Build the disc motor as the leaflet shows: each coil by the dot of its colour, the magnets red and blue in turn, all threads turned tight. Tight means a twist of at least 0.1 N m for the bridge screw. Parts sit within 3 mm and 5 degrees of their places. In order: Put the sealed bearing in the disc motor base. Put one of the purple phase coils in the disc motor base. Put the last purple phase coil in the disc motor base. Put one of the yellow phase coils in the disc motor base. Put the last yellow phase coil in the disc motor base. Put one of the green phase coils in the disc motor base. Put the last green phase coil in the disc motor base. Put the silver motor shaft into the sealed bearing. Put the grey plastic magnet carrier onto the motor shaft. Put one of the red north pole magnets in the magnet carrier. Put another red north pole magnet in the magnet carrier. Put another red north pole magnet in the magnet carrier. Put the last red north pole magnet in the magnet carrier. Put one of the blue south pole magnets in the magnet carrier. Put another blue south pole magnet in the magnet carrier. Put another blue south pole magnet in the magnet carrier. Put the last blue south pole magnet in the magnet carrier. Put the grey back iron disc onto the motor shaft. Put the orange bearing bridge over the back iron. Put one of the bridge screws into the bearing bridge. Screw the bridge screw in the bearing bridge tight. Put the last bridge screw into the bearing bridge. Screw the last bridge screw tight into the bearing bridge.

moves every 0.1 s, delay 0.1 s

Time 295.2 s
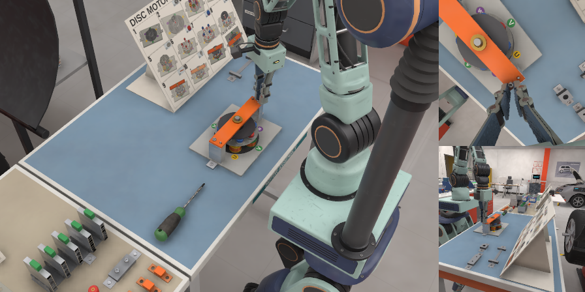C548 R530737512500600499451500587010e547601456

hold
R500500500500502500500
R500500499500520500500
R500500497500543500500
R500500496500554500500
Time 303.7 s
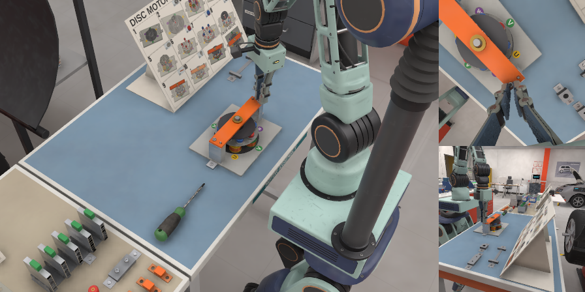C548 R530737511500600500455500589009e548600457

R500500496500554500500
R499500496500557500500
R499500496500557500500e489501494
R498500497500558500500e488501494
R497500497500558500500
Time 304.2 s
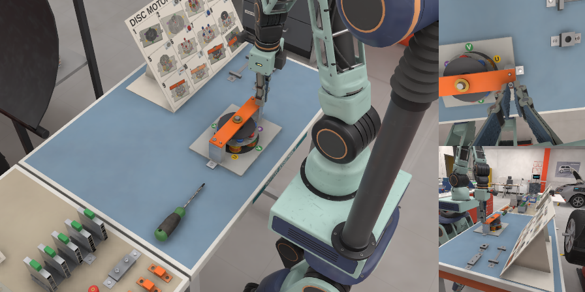C548 R530737509500600500553500585009e544600453

R497500498500557501500
R496500499500557501500
R496500500500556500500
R498500500500537500500
R499500501500514501500
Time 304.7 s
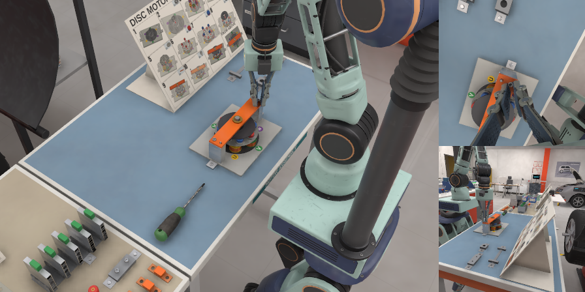C548 R528737508500600500600500496009e538601451

hold
R500500501500500500500
hold
R500500500500500500510
R500500500500500500508
hold
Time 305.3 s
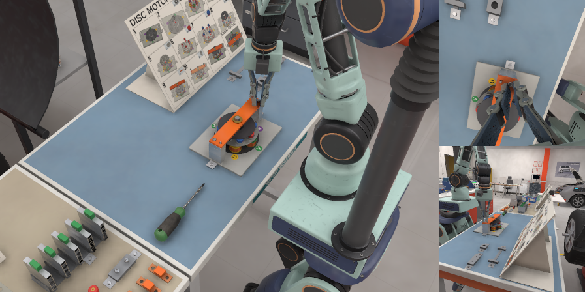C548 R528737508500600500600500490011e538601451

hold
R501501500500498500500
R502500500500480500500
R503500500500458500500
R504499501500446500500
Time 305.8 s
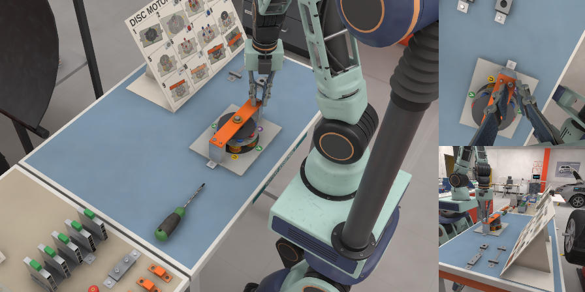C548 R528736508500600500599500512017e539601451

R503499502500443500500
R502500503500443500500
R502500503500443500500
R502500503500443500500e505500504
R502500504500443500500
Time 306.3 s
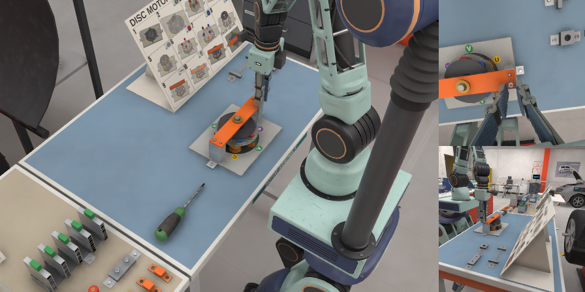C548 R530736510500600500536500593017e545600454

R500501504500443500500
R499501504500445500500
R499500502500462500500
R500500501500486500500
R500500500
